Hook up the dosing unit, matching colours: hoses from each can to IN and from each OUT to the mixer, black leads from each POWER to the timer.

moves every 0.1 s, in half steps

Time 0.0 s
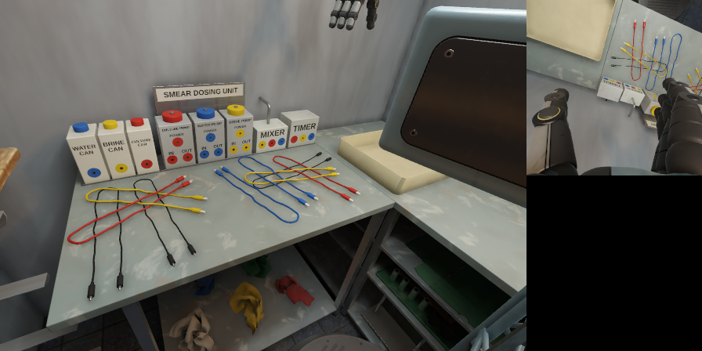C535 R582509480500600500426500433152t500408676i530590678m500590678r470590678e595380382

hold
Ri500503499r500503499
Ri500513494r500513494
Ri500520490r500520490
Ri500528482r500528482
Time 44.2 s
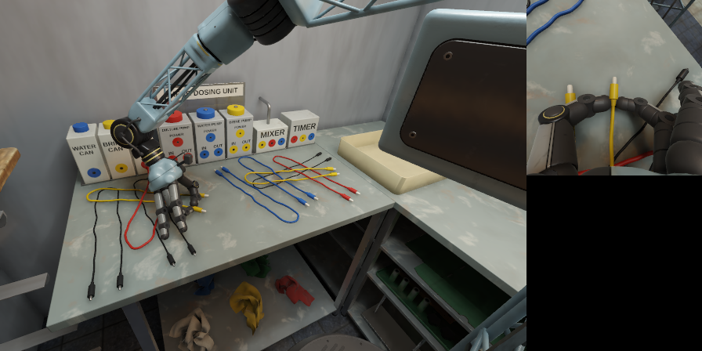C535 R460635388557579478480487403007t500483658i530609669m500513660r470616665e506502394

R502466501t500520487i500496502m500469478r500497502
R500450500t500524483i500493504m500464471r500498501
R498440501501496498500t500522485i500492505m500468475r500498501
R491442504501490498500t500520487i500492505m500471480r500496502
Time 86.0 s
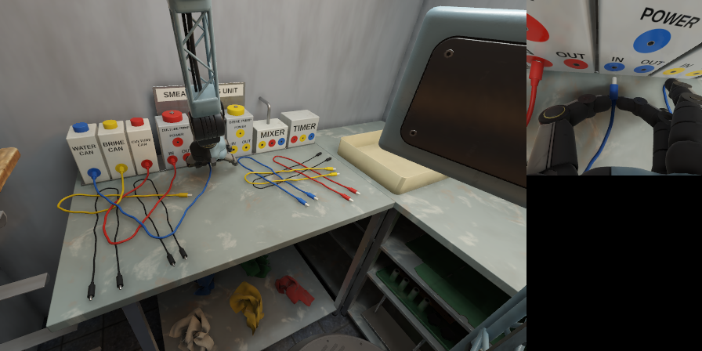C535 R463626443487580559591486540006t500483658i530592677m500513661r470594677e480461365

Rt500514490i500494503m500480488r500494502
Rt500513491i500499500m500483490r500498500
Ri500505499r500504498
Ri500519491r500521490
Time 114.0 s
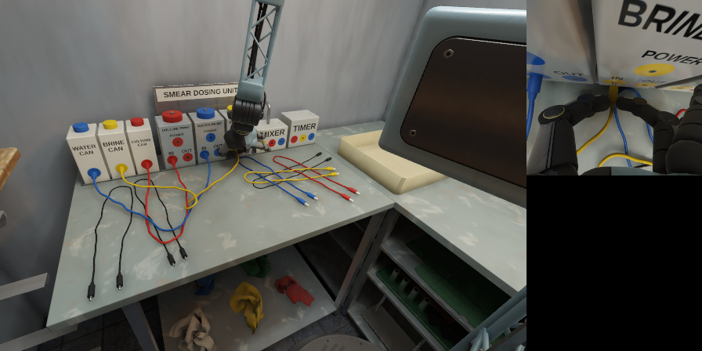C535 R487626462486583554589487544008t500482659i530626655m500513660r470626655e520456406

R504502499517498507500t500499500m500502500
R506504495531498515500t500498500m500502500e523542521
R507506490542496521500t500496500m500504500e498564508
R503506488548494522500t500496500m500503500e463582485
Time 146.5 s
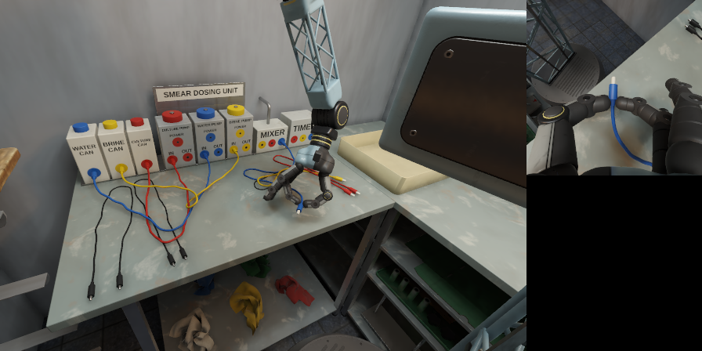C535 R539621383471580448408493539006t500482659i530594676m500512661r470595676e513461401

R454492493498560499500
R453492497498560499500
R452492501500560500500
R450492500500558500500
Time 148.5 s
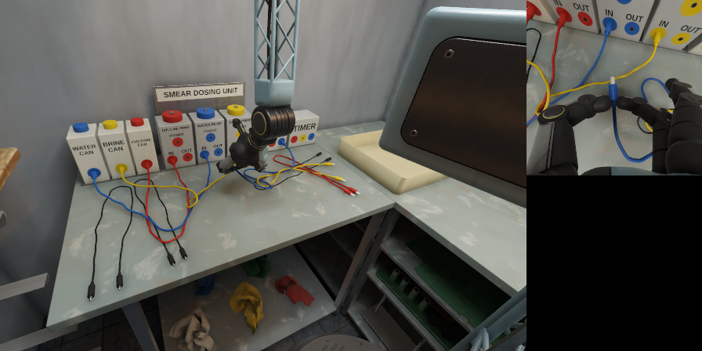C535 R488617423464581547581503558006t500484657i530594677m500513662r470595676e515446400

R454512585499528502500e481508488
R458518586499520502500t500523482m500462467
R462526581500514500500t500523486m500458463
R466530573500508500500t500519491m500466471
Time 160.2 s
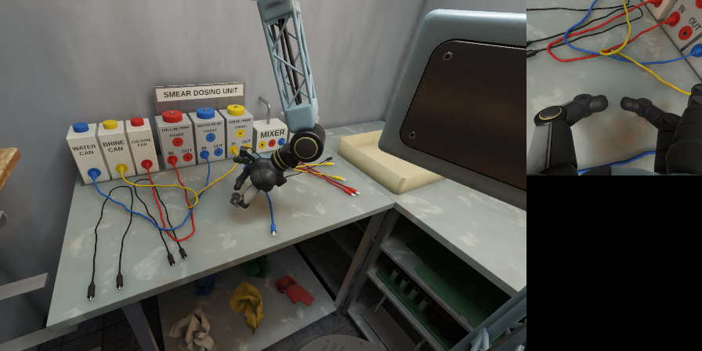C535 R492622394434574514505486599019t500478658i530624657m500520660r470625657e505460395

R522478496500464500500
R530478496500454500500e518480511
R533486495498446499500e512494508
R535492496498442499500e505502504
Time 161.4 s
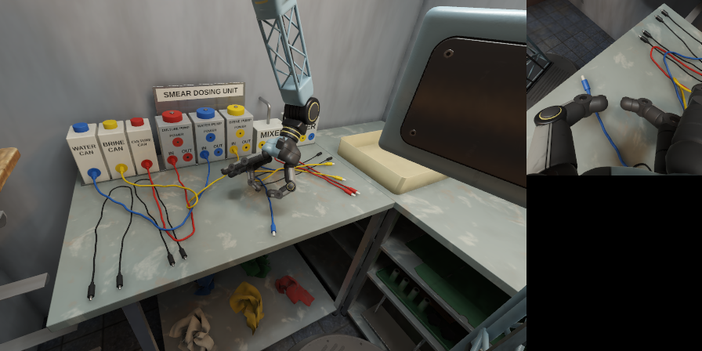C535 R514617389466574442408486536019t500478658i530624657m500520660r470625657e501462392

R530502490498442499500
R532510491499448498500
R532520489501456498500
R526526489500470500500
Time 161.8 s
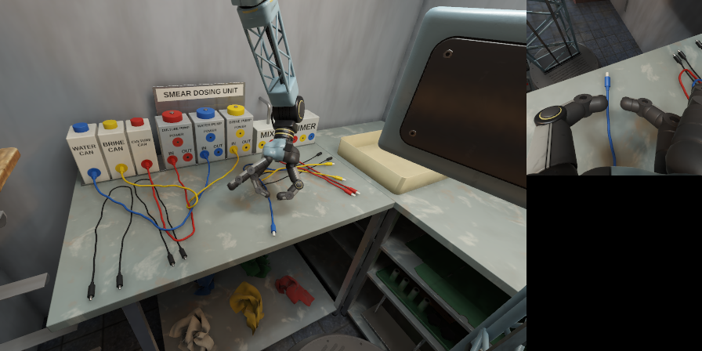C535 R521619386489574433401486501019t500478658i530624657m500520660r470625657e494468386

R519528491500484500500
R509520496500492500500
R502510499
hold
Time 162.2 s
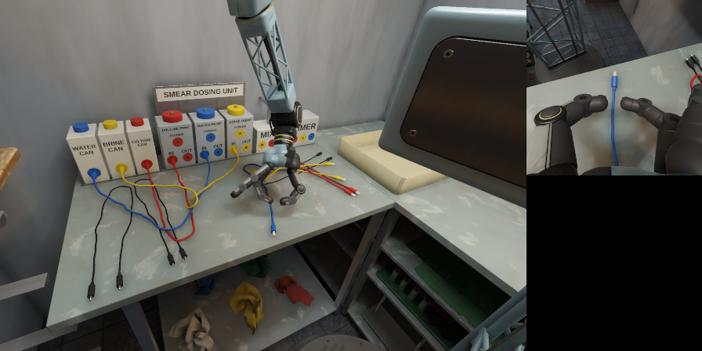C535 R523623386492573433401486496019t500478658i530624657m500520660r470625657e494472385

hold
hold
R498510479505500497500
R495524459509500496500
R493532452511500497500
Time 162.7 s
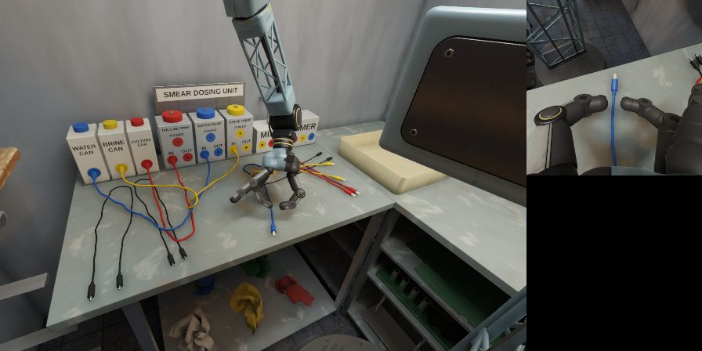C535 R522626381493576435401488496019t500478658i530624657m500520660r470625657e491472382

R496534457511498499500
R498532472506498500500
R498530487504500499500
R499524498
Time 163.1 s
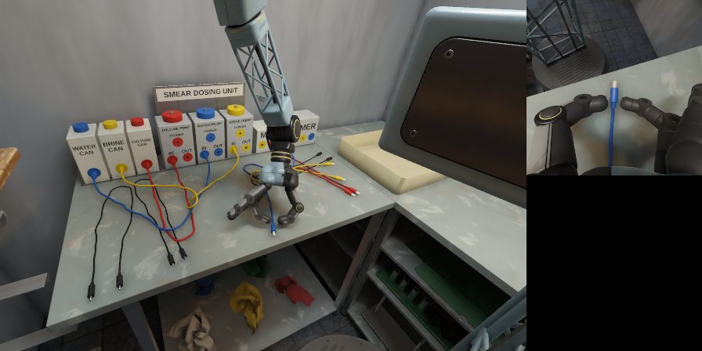C535 R522633375494579439401489495019t500478658i530624657m500520660r470625657e488475379

R500518500
R501510498
R501504498
R498504499
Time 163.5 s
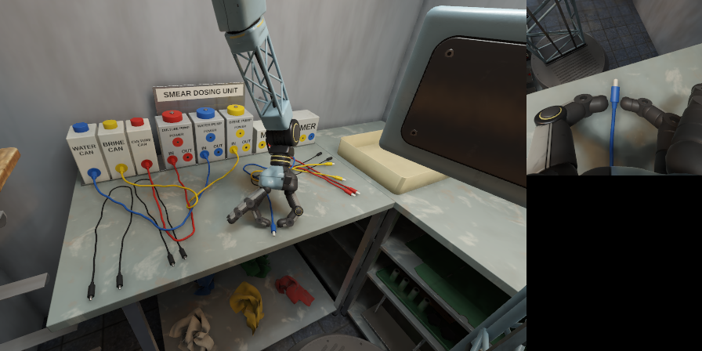C535 R522635375495579440401489495018t500479657i530624657m500520660r470625657e488477379

hold
Rt500500502
hold
Rm500498500
Rt500504501m500495500
hold
Rm500495500
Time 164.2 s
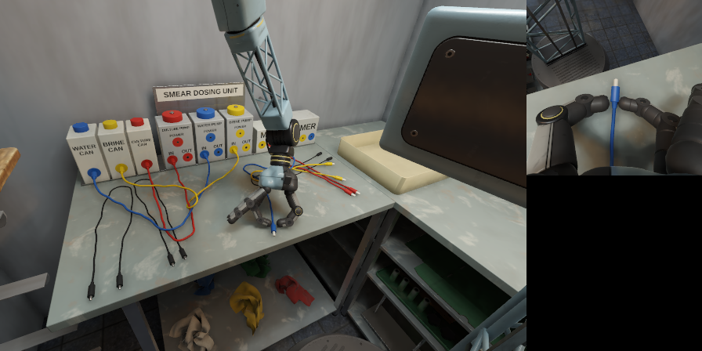C535 R522635375495580440401490495012t500481657i530624657m500516660r470625657e488477379

Rt500503501m500495500
Rt500503501m500501500
Rt500498501m500499500
Rt500500499i500497502m500496498r500497503
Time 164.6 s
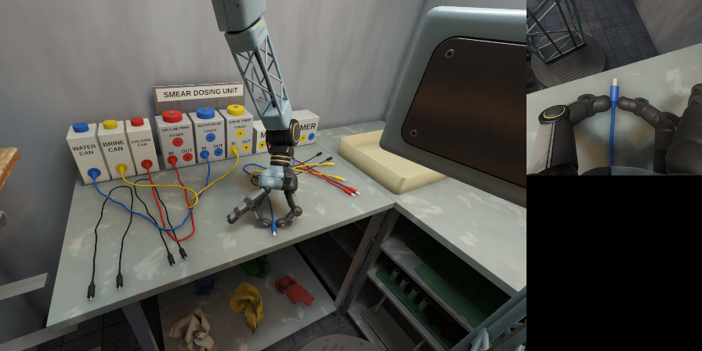C535 R522635375495580440401489495009t500483658i530624657m500515660r470625657e488477379

Ri500494505r500493506
Rt500501500i500493506m500495498r500493506
Ri500492506r500492506
Ri500492506r500492506
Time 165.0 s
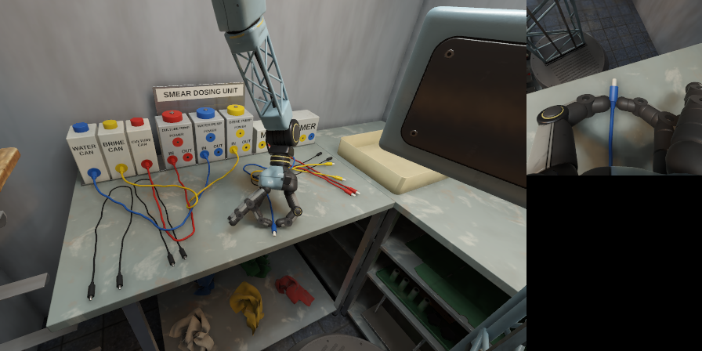C535 R521635375494580440401489495008t500482657i530617663m500513660r470621660e488477379

Ri500492505
R501500498t500503499i500493505r500492506
R501484498i500498501
R501466498t500504499i500502499m500495498
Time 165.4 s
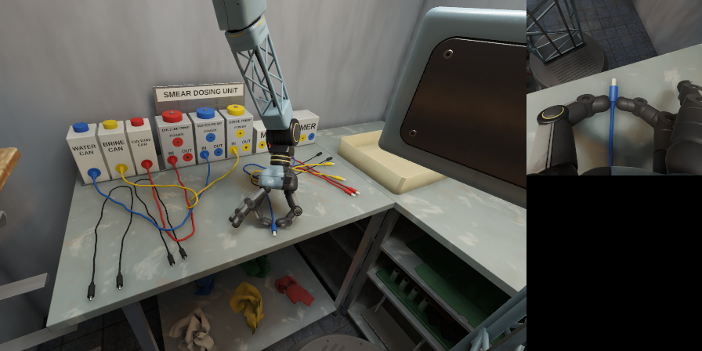C535 R521634375494580440401488495008t500482657i530609669m500513660r470615664e488476379

R500450500t500504498m500494497
R496444501498504499500i500499500m500493497r500497502
R480454503499514498500t500505497i500494503m500492496r500493504
R465468504499524498500i500492505m500491496r500492505
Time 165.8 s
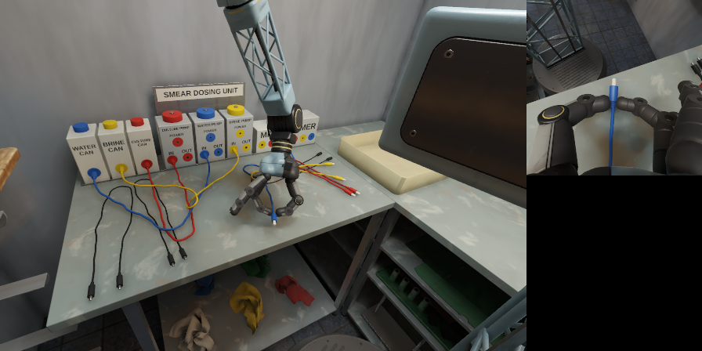C535 R520624375492580440401489499007t500482658i530609669m500513660r470610668e488466377

R446486507499538498500t500506497i500493504r500492505
R432500511499552498500i500493504r500492505
R426504518499558496500i500492504m500490495r500493504
R426502524499560498500t500508496i500493503m500488494
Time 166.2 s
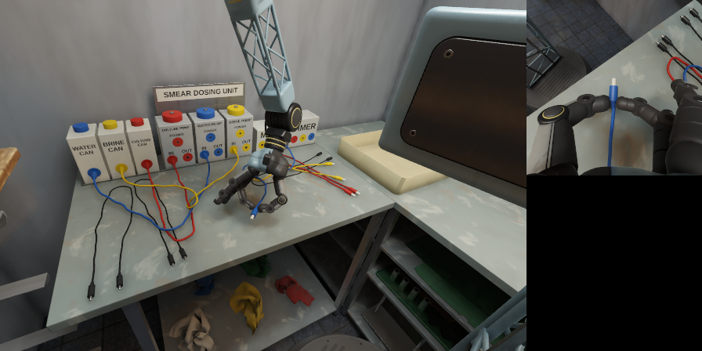C535 R505622378474580445406492534007t500482658i530600673m500513660r470600674e490462380

R428498531501560498500i500496502m500488493
R431494538499560498500t500509495i500499501m500486492
R434490547499562498500t500510495i500501500
R439486553499562498500i500502499m500485491r500501499
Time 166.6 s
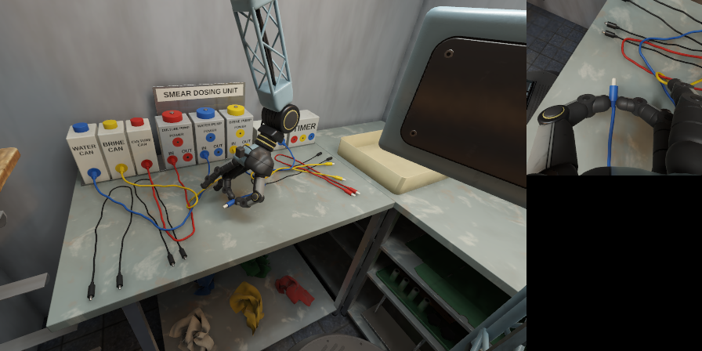C535 R491622385457580458426495567007t500482658i530597675m500513661r470598675e494457383

R448486558498560499500t500511494i500502499m500484491
R457488560498560499500m500483490e516476511
R469490564498562499500e512480508
R477490564498562499500t500512493i500499500m500482489r500499500e516478511
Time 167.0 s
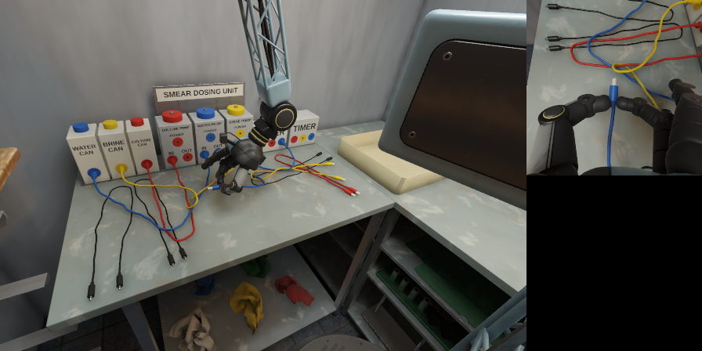C535 R480619400443580483469498595007t500483658i530599674m500513661r470599674e497452385

R483492564498562499500e514482510
R487494565498560499500t500513492i500498501m500480488r500498501
R491498560498560499500i500498501r500498501
R493500558498560499500e496490493
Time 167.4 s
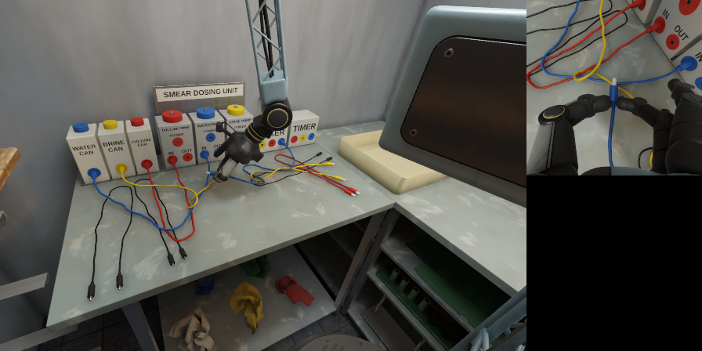C535 R477617412441580505508500600007t500483658i530597675m500513661r470598675e500449388

R499500560498562499500i500498501r500498501
R500500563500562500500
R502500565500560500500e486500485
R501504567498560501500e480506482
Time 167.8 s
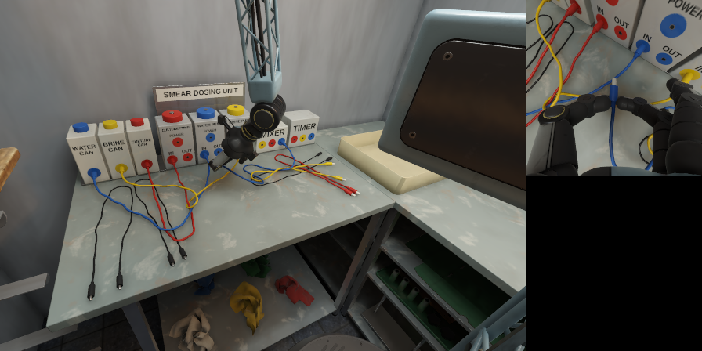C535 R477617428450581531556502583007t500483658i530595676m500513661r470596676e499448386

R498514572498560501500e480518484
R498524572500556500500
R496532563500548500500
R496536549500538500500
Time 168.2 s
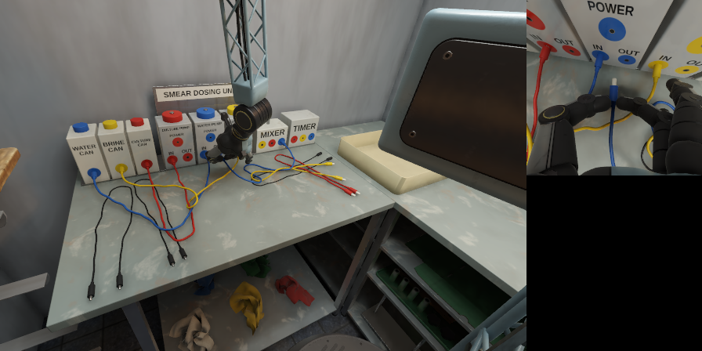C535 R477622443465581547584505554007t500483658i530595676m500513661r470595676e496453384

R497528530500524500500
R500518513500512500500
R501506504
Rt500510494i500498501m500485492r500498501
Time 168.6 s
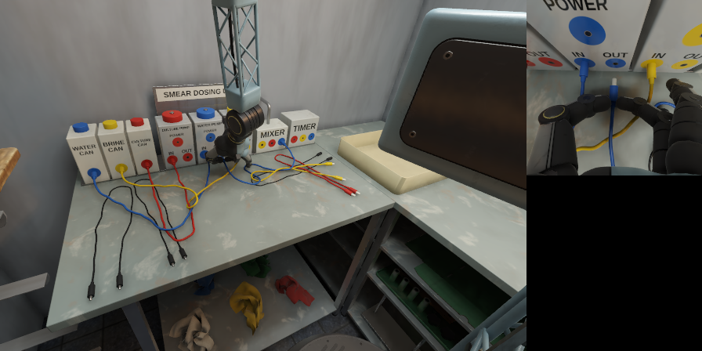C535 R476626447470581551590506543007t500483658i530595676m500513661r470595676e494457383

Rt500506496m500491495
hold
Rt500508495i500501499m500489493r500501500
R499500504t500511493i500503499m500483490r500503499
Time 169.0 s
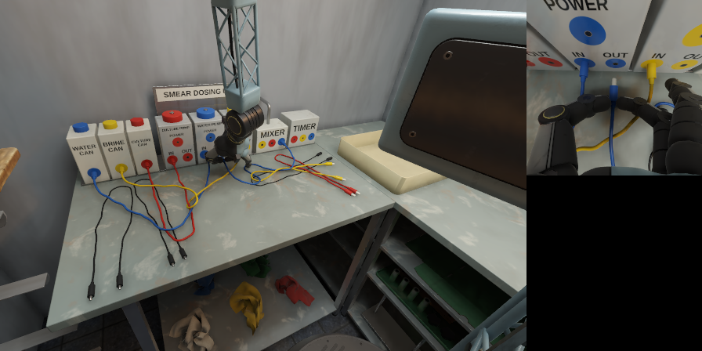C535 R476626447470581551590506543007t500483658i530594677m500513661r470594676e494458383

R495500509t500512492i500502499m500481488r500502499
R495500509t500513492m500480488
R498500508r500499500
Ri500499500
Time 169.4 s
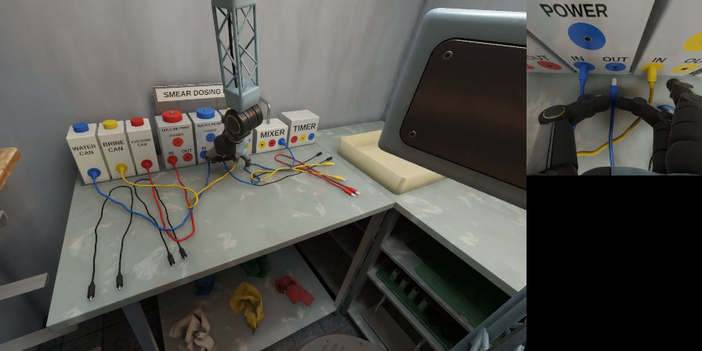C535 R475626449470581551590506543007t500483658i530595676m500513661r470596676e494458384

hold
hold
Ri500515492r500516492
Ri500523487r500523486
Ri500522486r500522486
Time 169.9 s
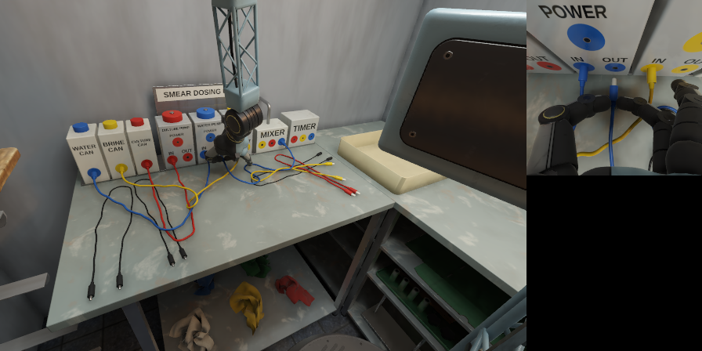C535 R475626449470581551590506543007t500483658i530606670m500513661r470608670e494458384

Ri500517487r500519486
Ri500512490
Ri500508494
hold
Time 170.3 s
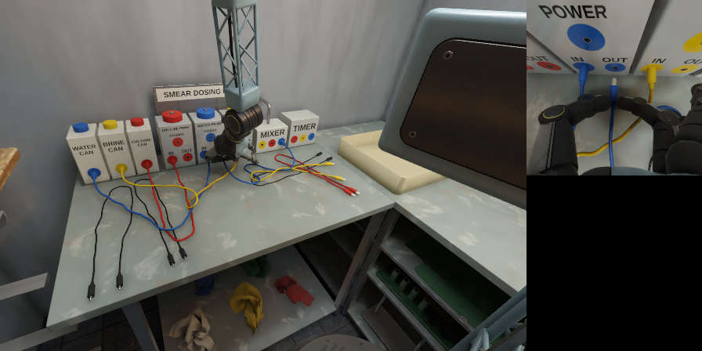C535 R475626449470581551590506543007t500483658i530625656m500513661r470625656e494458384

Ri500501499
hold
hold
R497498510501500502500
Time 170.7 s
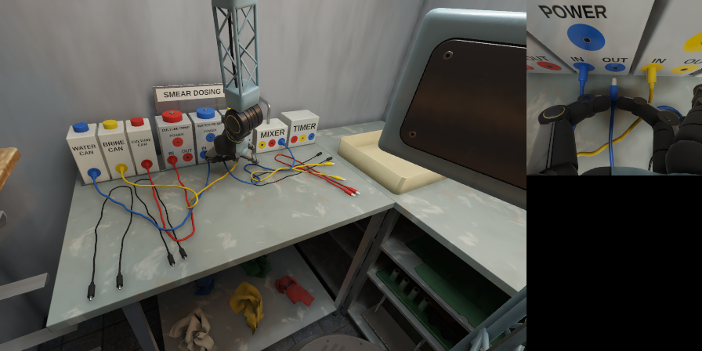C535 R475626449470581551590506543007t500483658i530626656m500513661r470626656e494458384

R492496519505500506500e498508499
R492498519e498508499
R492500512
R494498513
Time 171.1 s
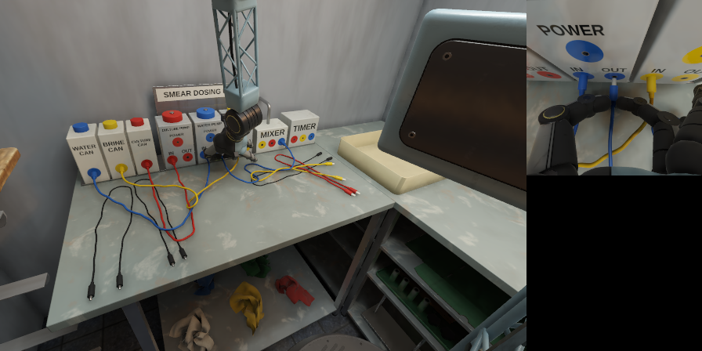C535 R474626453469579552590507544007t500483658i530626655m500513661r470626656e494459384

R497498512
R494500513
R494500515
R494498513
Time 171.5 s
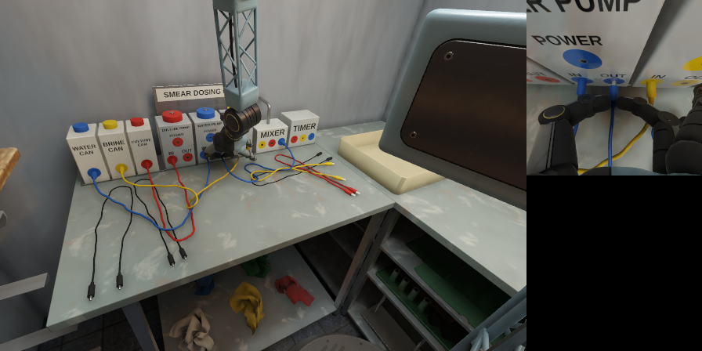C535 R473625455469579552590507544007t500483658i530626655m500513661r470626656e495460385

R495498511
hold
hold
hold
R499498504t500507496m500489494
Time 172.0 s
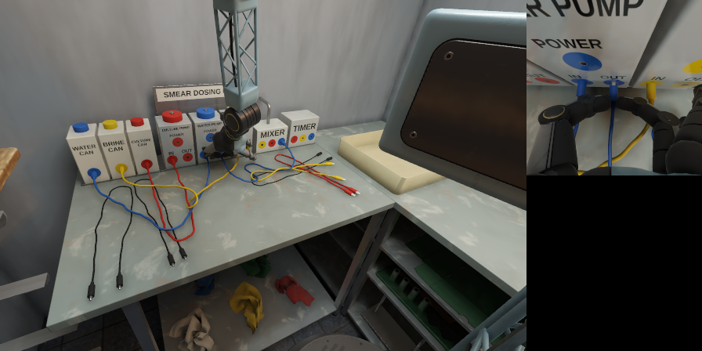C535 R473626455469579552590507544007t500483658i530626655m500513661r470626656e495460385

R499498502t500500501m500499500
Rt500499500m500501500
R500500500502500499500
R499502496518498495500t500498500m500502500e459526457
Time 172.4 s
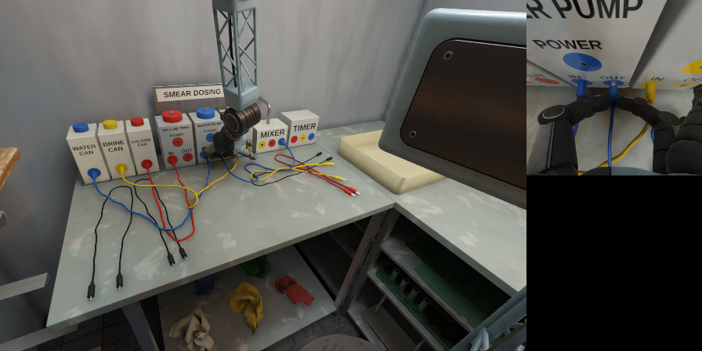C535 R473625456469578554590505544008t500482658i530626655m500513661r470626656e495460385

R500504492536496490500m500502500e434548426
R501506490550494485500t500497500m500503500e430570417
R503504490557494483500t500498500e446584430
R507506492559494482500t500499500m500503500
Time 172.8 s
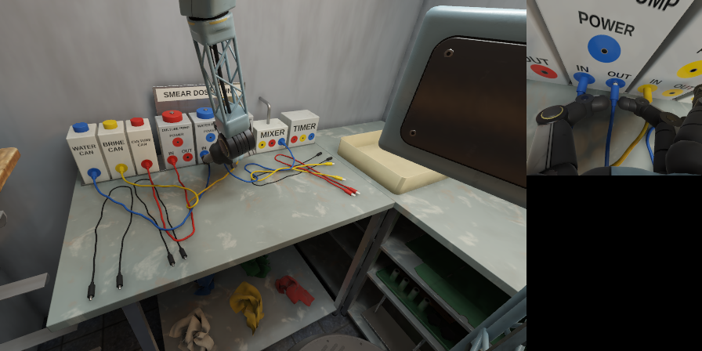C535 R473625455473558577587480546013t500480658i530626655m500516661r470626656e483472371

R510510488559494482500i500499501m500502499r500499501e450620408
R503508488550496485500t500501499m500501499
R504510493534498489500m500500499
R503506497521500494500
